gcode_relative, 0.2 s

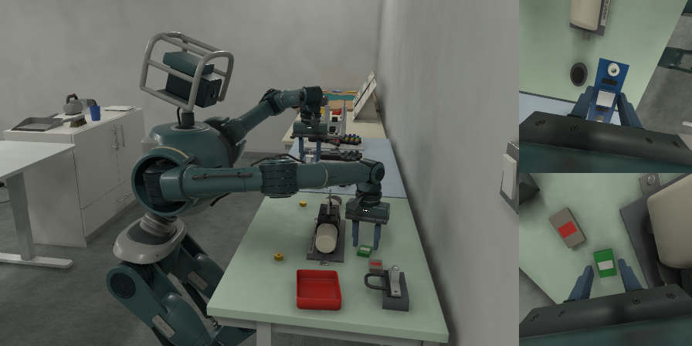R 558 -54 29, 1 -1 -100, -98 20 -1, 45. L 360 249 183, 0 0 -100, -100 -4 0, 43. Base. Camera 537 -1246 598, -22 93 -30, 97 23 0

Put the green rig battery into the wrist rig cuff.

T1 G91 G1 X-0.3 Y0.2 Z-6.9
T2 G91 G1 X0.0 Y0.0 Z0.0 A0.0 B0.0 C0.0 S39.5
